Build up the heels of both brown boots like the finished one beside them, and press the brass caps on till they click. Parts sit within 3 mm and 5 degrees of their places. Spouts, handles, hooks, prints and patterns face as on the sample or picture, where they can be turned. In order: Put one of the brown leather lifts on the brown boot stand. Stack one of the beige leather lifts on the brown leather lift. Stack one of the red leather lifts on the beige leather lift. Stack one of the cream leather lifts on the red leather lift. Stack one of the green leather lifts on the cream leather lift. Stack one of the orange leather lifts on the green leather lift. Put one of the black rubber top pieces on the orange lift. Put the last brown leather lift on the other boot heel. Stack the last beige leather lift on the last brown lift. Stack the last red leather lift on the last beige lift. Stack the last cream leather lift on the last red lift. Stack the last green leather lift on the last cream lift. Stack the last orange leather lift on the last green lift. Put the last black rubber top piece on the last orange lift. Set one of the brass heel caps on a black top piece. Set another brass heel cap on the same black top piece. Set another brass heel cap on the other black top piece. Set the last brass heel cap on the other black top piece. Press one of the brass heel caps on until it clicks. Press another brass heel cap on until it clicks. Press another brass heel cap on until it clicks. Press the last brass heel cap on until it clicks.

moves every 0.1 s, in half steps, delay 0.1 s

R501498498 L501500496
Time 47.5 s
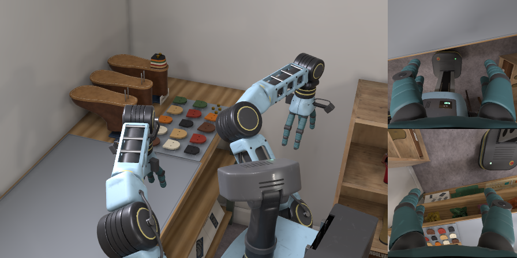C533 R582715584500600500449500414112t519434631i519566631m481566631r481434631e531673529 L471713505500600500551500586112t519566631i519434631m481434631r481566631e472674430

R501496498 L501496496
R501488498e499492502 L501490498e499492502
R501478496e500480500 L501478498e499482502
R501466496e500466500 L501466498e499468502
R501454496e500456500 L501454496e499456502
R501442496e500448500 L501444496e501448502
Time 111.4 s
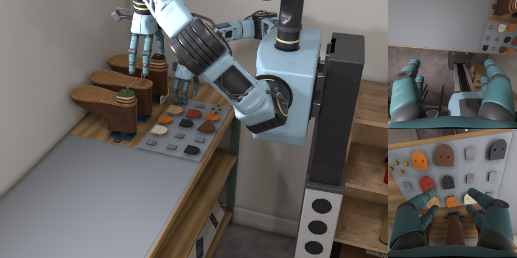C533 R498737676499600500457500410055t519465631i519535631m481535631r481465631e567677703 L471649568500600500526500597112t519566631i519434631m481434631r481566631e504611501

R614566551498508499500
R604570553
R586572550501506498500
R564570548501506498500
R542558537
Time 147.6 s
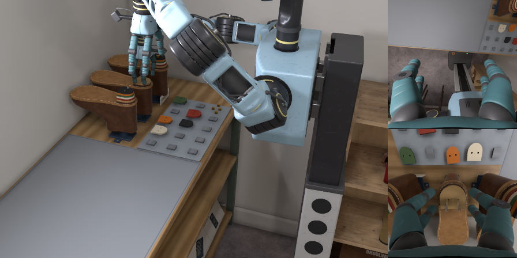C533 R457725693500600500468500405061t519461631i519538631m481540631r481460631e533676689 L471649568500600500526500597112t519566631i519434631m481434631r481566631e504611501

R634516486501494498500
R633540493500492497500
R628562502500492497500
R619578510498492499500
R614588517498492499500
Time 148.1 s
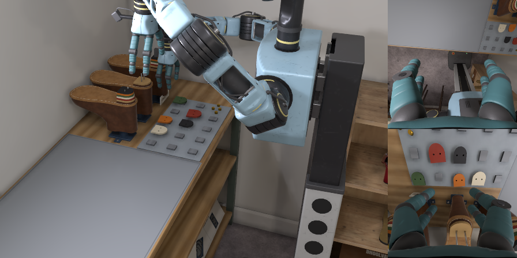C533 R481730692499600501472501404062t519461631i519538631m481539631r481461631e555678701 L471649568500600500526500597112t519566631i519434631m481434631r481566631e504611501

R607594519498490499500
R600598521498490499500
R581596521498492499500
R560588519498494499500
R537570515
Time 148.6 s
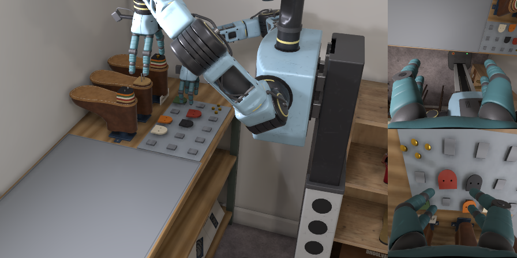C533 R500749696499600500477500403062t519461631i519538631m481539631r481461631e573675704 L471649568500600500526500597112t519566631i519434631m481434631r481566631e504611501

R521552509
R512530505501498498500
hold
hold
hold
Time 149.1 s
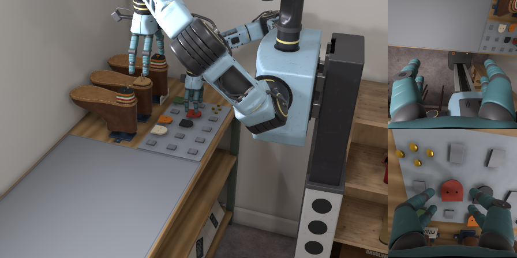C533 R503757697500600500479500402062t519461631i519538631m481539631r481461631e575676704 L471649568500600500526500597112t519566631i519434631m481434631r481566631e504611501

R501498498
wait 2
R501512498
R501528498
R501540498
R500542497
R500536497
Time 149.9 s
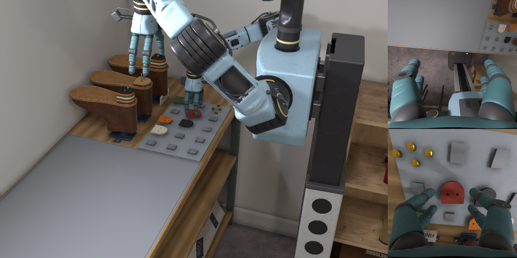C533 R503761698501600500479500402062t519461631i519538631m481539631r481461631e574678704 L471649568500600500526500597112t519566631i519434631m481434631r481566631e504611501

R501528498
R503518497
hold
hold
hold
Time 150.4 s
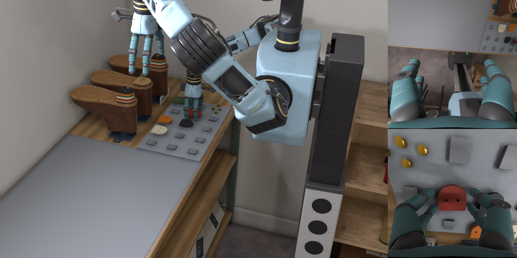C533 R503766697501600500479500402062t519461631i519538631m481539631r481461631e573680703 L471649568500600500526500597112t519566631i519434631m481434631r481566631e504611501

hold
R501496498t499505500i500495500m500495500r500505500
hold
Rt500505500i500495500m500495500r500505500
Rt500505500i500495500m500495500r500505500
R501496498t500505500i500495500m500495500r500505500
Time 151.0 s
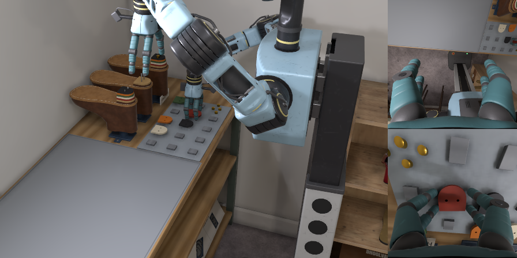C533 R503766697501600500479500402052t518466631i519534631m481534631r481465631e573680703 L471649568500600500526500597112t519566631i519434631m481434631r481566631e504611501

R501494498t500505500i500495500m500499500r500501500
R501478498t500505500i500495500
R497458497t500501500i500498500m500497500r500503500
R485430493500502500500t500503500i500493499m500491499r500509499
R470410486500504500500t500507498i500487497m500486497r500514497
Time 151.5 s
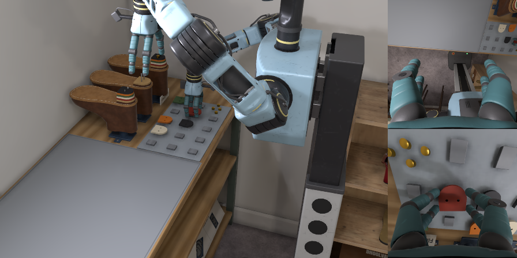C533 R503763698500600500479500402045t518470631i519531631m481534631r481466631e574679704 L471649568500600500526500597112t519566631i519434631m481434631r481566631e504611501

R454394480500506500500t500509498i500486497m500484497r500515497
R442388475500508500500m500485497
R435386475500510500500e453494497
R434384473500510500500
R432384472500510500500
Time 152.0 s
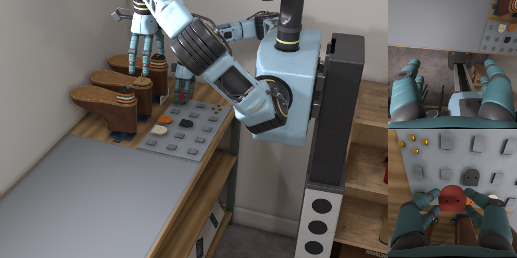C533 R493743694500600500474500403042t519471631i519529631m481533631r481468631e569677704 L471649568500600500526500597112t519566631i519434631m481434631r481566631e504611501

R429384472500510500500
R422390474500508500500
R417398478500508500500
R416416482
R421436489
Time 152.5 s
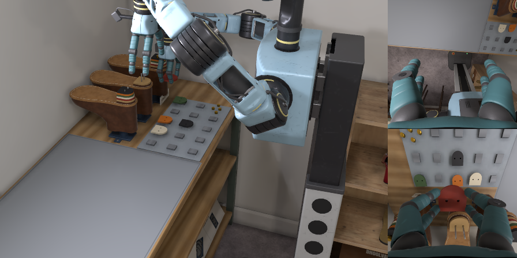C533 R478722690500600500468500405042t519471631i519529631m481533631r481468631e555676701 L471649568500600500526500597112t519566631i519434631m481434631r481566631e504611501

R438458493
R456474497
R476486498
hold
hold
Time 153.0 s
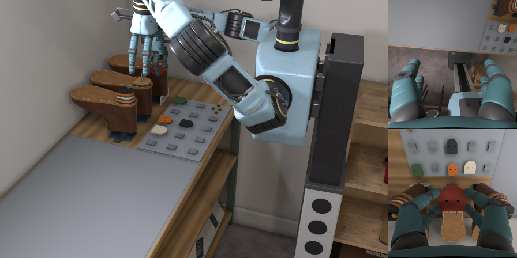C533 R468715689501600500468500405042t519471631i519529631m481533631r481468631e542675696 L471649568500600500526500597112t519566631i519434631m481434631r481566631e504611501

hold
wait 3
R483498504
R464498512
R442500520
R432502522502502501500
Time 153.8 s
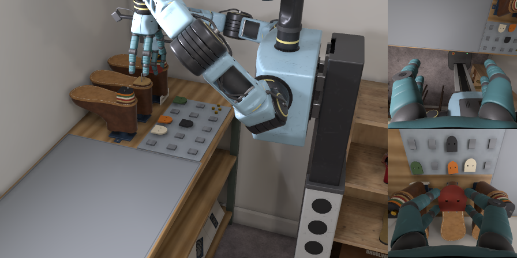C533 R465715690501600500468500405042t519471631i519529631m481533631r481468631e540674695 L471649568500600500526500597112t519566631i519434631m481434631r481566631e504611501

R441508518
R459514512
R478518508502500501500
R490520502
R497522500
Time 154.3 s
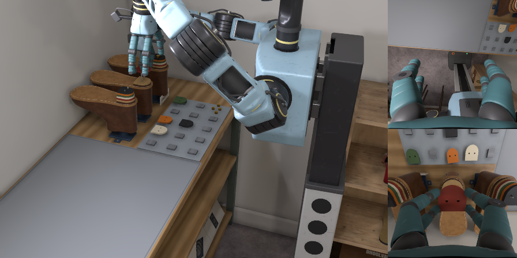C533 R455717693501600500467500406042t519471631i519529631m481533631r481468631e531672688 L471649568500600500526500597112t519566631i519434631m481434631r481566631e504611501

R501526498
R501536498
R501544498
R501544498
R501536498
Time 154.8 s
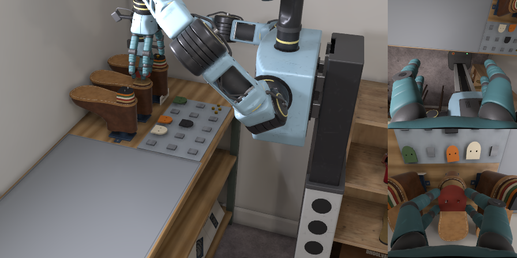C533 R454723693500600500467500406042t519471631i519529631m481533631r481468631e530675687 L471649568500600500526500597112t519566631i519434631m481434631r481566631e504611501

hold
R501510498
hold
hold
hold
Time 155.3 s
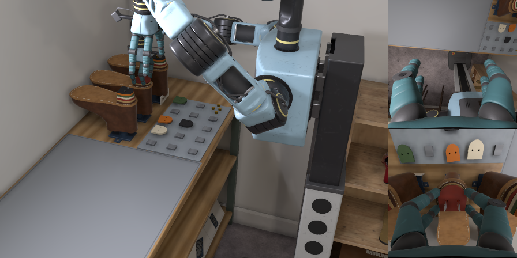C533 R454727693500600500467500406042t519471631i519529631m481533631r481468631e531676687 L471649568500600500526500597112t519566631i519434631m481434631r481566631e504611501

R501500498t500504499i500494499m500493499r500507499
Rt500501500i500501500m500501500r500501500
Rt500498500i500502500m500502500r500498500
R504498498t500496500i500504500m500504500r500496500
R507480495t500492500i500507500m500506500r500493500
R516464493t500493500i500507500m500505500
R546460476i500505500m500501500r500498500
R580474457i500502500r500501500
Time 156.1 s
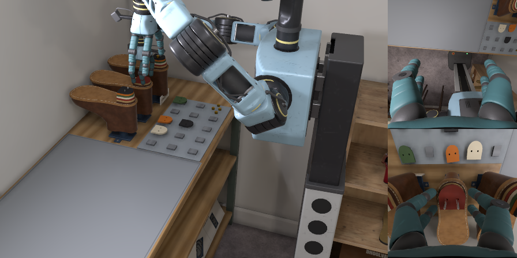C533 R455725693500600500467500406058t519463631i519537631m481539631r481461631e531676688 L471649568500600500526500597112t519566631i519434631m481434631r481566631e504611501

R598506436
R598538423
R573572418
R543598416
R520616420
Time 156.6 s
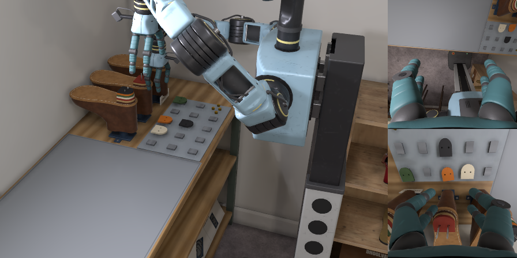C533 R471729681499600501467501406060t519462631i519538631m481538631r481462631e545680696 L471649568500600500526500597112t519566631i519434631m481434631r481566631e504611501

R506622424
R501618436
R498606449
R498582465499498502500
R498558477
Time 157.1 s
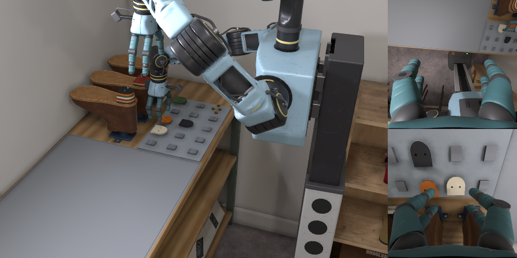C533 R471752668501600500467501406060t519462631i519538631m481538631r481462631e544689692 L471649568500600500526500597112t519566631i519434631m481434631r481566631e504611501

R500532487
hold
hold
hold
hold
hold
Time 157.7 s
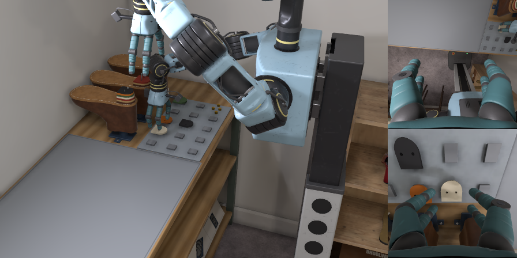C533 R471757666500600500468500405060t519462631i519538631m481538631r481462631e543692690 L471649568500600500526500597112t519566631i519434631m481434631r481566631e504611501

hold
R503514500
R503528503
R504540501
R504542501
R503538500
R501528498
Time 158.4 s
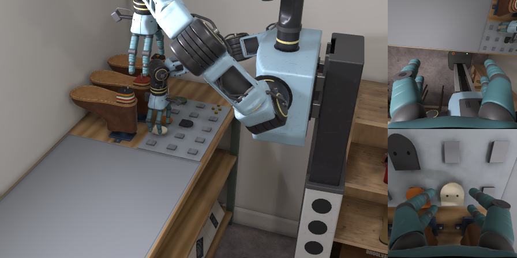C533 R471762666500600500468500405060t519462631i519538631m481538631r481462631e543693689 L471649568500600500526500597112t519566631i519434631m481434631r481566631e504611501

R501518498
hold
hold
hold
hold
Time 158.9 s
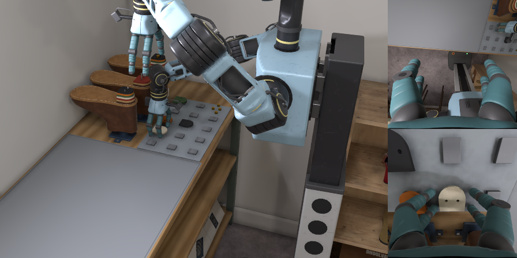C533 R471766666500600500468500405060t519462631i519538631m481538631r481462631e543695688 L471649568500600500526500597112t519566631i519434631m481434631r481566631e504611501

Rt500505501i500495500m500495500r500505500
R501496498
Rt500505500i500495500m500495500r500505500
Rt500505500i500495500m500495500r500505500
Rt500505500i500495500m500495500r500505500
R502494501t500505500i500495500m500499500r500501500
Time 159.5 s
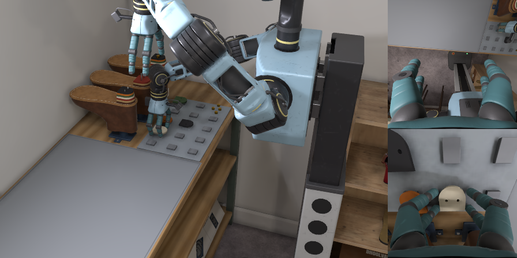C533 R471766666500600500468500405048t519468631i519532631m481533631r481467631e543695688 L471649568500600500526500597112t519566631i519434631m481434631r481566631e504611501

R502476501t500505500i500495500
R503454503t500501500i500495500
R504426511t500503499i500495499m500494499r500506499
R504402524t500506498i500490498m500488498r500511498
R503384537t500510498i500486497m500484497r500516497
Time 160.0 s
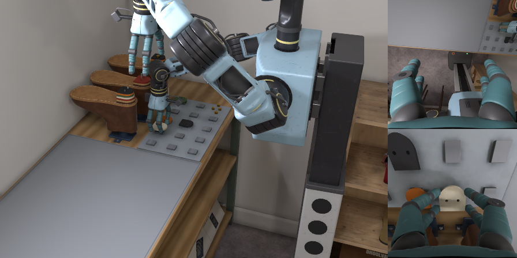C533 R471761667500600500468500405041t519472631i519529632m481533631r481468631e544693690 L471649568500600500526500597112t519566631i519434631m481434631r481566631e504611501

R506374546t500509498m500485497r500515497
R506370552i500487497
R505368554
R501370555
R497374557
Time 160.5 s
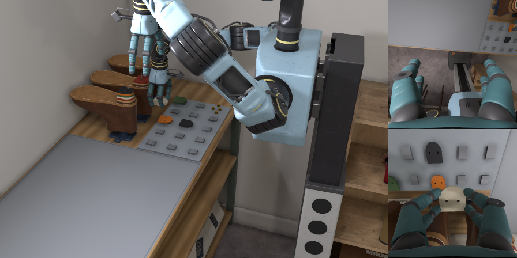C533 R472737676499600500468500405038t519473631i519528631m481532631r481469631e546684695 L471649568500600500526500597112t519566631i519434631m481434631r481566631e504611501

R488388558
R479408553
R475436542
R479460529
R487478518
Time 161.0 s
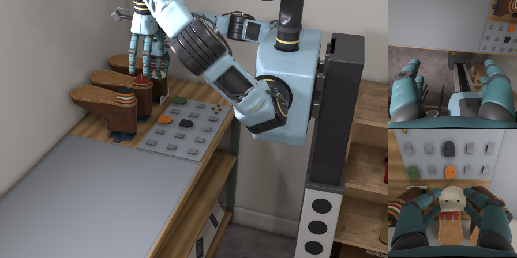C533 R469717686500600499468500405038t519473631i519528631m481532631r481469631e544676696 L471649568500600500526500597112t519566631i519434631m481434631r481566631e504611501

hold
hold
hold
hold
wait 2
R485498503500502500500
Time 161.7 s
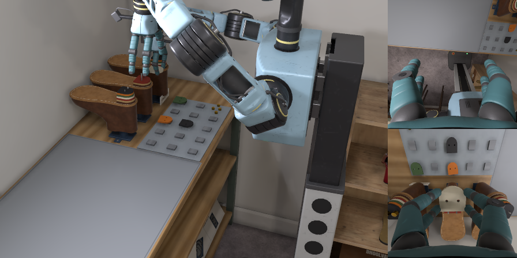C533 R467714689500600500468500405038t519473631i519528631m481532631r481469631e542675696 L471649568500600500526500597112t519566631i519434631m481434631r481566631e504611501

R465498510
R446498518
R435502522
R442506520502502501500
R457514514
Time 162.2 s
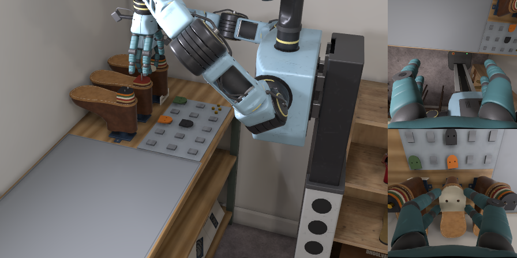C533 R459715692501600499467499406038t519473631i519528631m481532631r481469631e535674692 L471649568500600500526500597112t519566631i519434631m481434631r481566631e504611501

R475518508
R489520504 L504498498
R497520500
R501522498
R501530498
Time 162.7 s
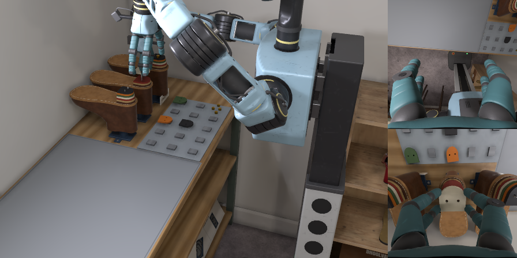C533 R454718693500600500466500406038t519473631i519528631m481532631r481469631e530673688 L471649568500600500526500597112t519566631i519434631m481434631r481566631e504611501

R501536498
R501536498
R501530498
hold
hold
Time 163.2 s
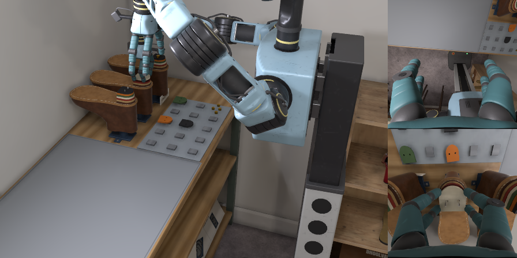C533 R454725693500600500466500406038t519473631i519528631m481532631r481469631e531676687 L471649568500600500526500597112t519566631i519434631m481434631r481566631e504611501

hold
hold
R503500497
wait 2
Rt500506499i500490497m500489498r500511498
R503500500t500502499i500497499m500496499r500504499
Rt500499500i500501500m500501500r500499500
R503496500t500497500i500503500m500503500r500497500
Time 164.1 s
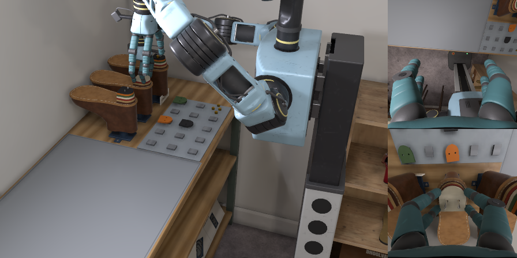C533 R454726693500600500466500406040t519473631i519528631m481532631r481469631e531676687 L471649568500600500526500597112t519566631i519434631m481434631r481566631e504611501

R507478498t500495500i500505500m500505500r500495500
R518462497t500491500i500508500m500507500r500493500
R554460495500498500500t500494500i500506500m500503500r500497500
R591474497m500499500
R619500510500496500500i500501500m500498500r500501500
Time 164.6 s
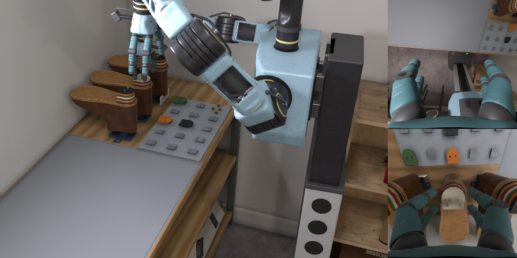C533 R458721693500600500466500406056t519464631i519536631m481538631r481463631e533675690 L470649568500600500526500597112t519566631i519434631m481434631r481566631e504611501

R625526528
R610554552498494499500
R587576570500494497500
R566590583500494497500
R554598592500494497500
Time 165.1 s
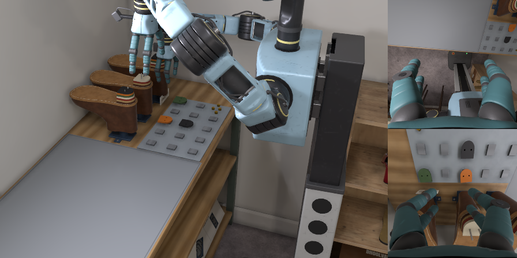C533 R478729701499600500469500405056t519464631i519536631m481537631r481463631e554678700 L471649568500600500526500597112t519566631i519434631m481434631r481566631e504611501

R547600594501494498500
R545602592500494500500
R537598580
R532592565502496501500
R521572546
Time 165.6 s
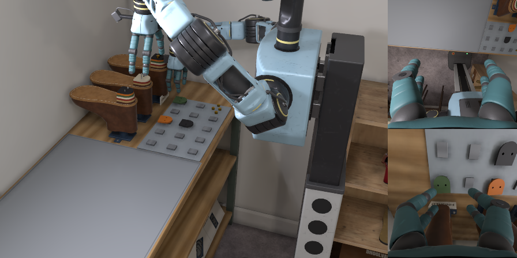C533 R487749719500600499473499404056t519464631i519536631m481537631r481463631e560680701 L471649568500600500526500597112t519566631i519434631m481434631r481566631e504611501

R514552530
R508530515
hold
hold
hold
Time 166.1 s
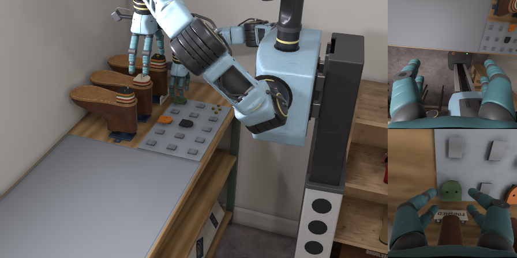C533 R489757724500600500474500404056t519464631i519536631m481537631r481463631e560683700 L471649568500600500526500597112t519566631i519434631m481434631r481566631e504611501

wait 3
R501512498
R501526498500498500500
R503538497
R503542497
R503536497
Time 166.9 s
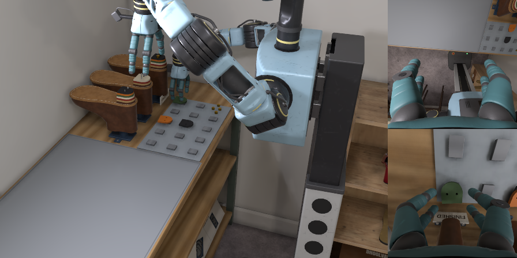C533 R489761724500600500474500403056t519464631i519536631m481537631r481463631e559685700 L471649568500600500526500597112t519566631i519434631m481434631r481566631e504611501

R501528498
R501516498
hold
hold
hold
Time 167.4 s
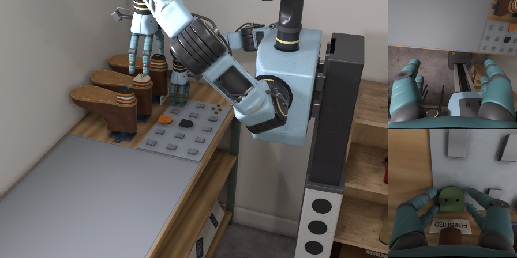C533 R489766724500600500475500403056t519464631i519536631m481537631r481463631e557687698 L471649568500600500526500597112t519566631i519434631m481434631r481566631e504611501

hold
Rt500505500i500495500m500495500r500505500
hold
R501496498t500505500i500495500m500495500r500505500
Rt500505500i500495500m500495500r500505500
Rt500505500i500495500m500495500r500505500
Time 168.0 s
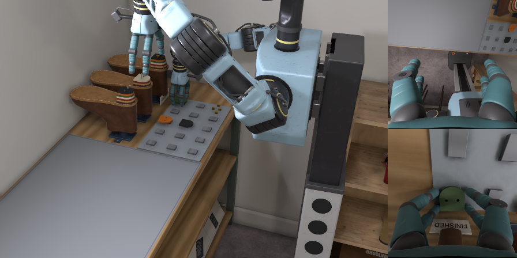C533 R489766724500600500475500403046t519469631i519531631m481532631r481468631e558687698 L471649568500600500526500597112t519566631i519434631m481434631r481566631e504611501

R503492497t500505500i500495500m500499500r500501500
R501476496t500505500i500495500
R501454493t500501500i500498499m500497499r500503499
R492430478500502500500t500503499i500493498m500491498r500509498
R485410459t500507498i500487497m500485497r500514497
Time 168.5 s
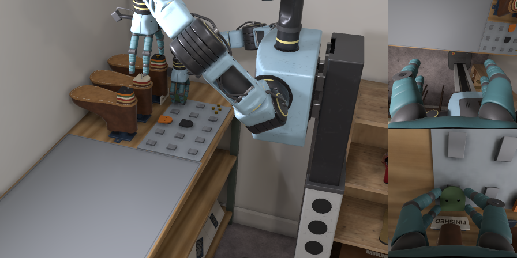C533 R489762724500600500475500403039t519473631i519528631m481531631r481469631e558686699 L471649568500600500526500597112t519566631i519434631m481434631r481566631e504611501

R477398440500504500500t500509498i500486497m500485497r500515497
R472392427500504500500
R468388419500506500500i500488497
R467388415498506499500e477472502
R465390414498506499500
